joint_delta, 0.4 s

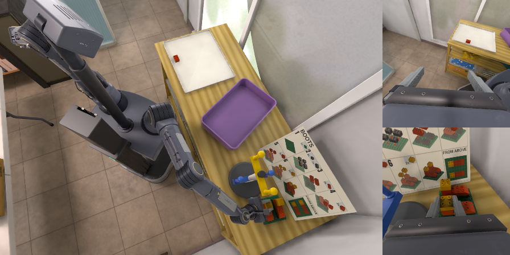R joints -46 -63 -131 49 -147 -42 -97, -79 -878 85, 53 -67 -53, -78 -62 0, 30. L joints 70 -16 -16 115 42 85 56, 217 425 316, 71 -34 -62, -43 -90 0, 110. Torso joints 522. Base. Camera -247 -487 1156, 33 13 -94, 43 -90 2

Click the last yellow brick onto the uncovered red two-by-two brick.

R505504504509501504497514 L500499501499500501502500 T499 B500500500
